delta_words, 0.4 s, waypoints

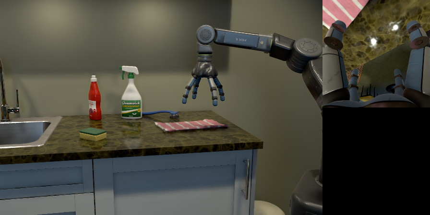R 171 198 1203, 0 100 0, 36 0 -93, 150, tips 0 -86 147, 86 0 147, 0 86 146, -86 0 147. Camera 1263, 0 19 98, 100 0 0

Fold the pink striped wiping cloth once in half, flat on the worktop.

done
